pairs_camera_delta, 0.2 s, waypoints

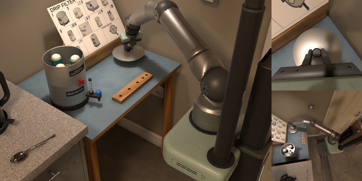R -40 -238 1858, -15 49 86, 92 -25 30, 29. Base. Camera 1809, -1 -79 -61

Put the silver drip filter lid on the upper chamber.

position x=-7 y=-42 z=-41 grip=-29 | base forward=+0 left=+0 turn_left=+0.0
